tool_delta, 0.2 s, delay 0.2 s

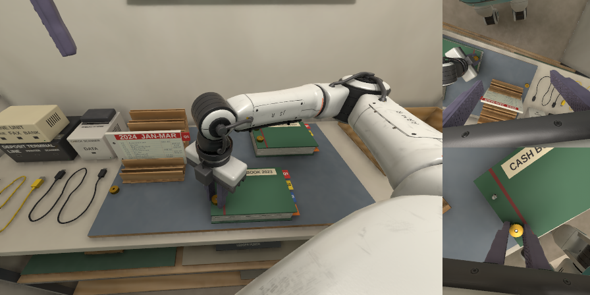R -13 415 240, 0 100 0, 78 0 -62, 25. L -202 36 145, 0 100 0, -87 0 -50, 128. Base. Head -30 43. Camera 493, 0 69 73, 100 0 0

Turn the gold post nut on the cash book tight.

R500500500500500503517 L500500500 E501500
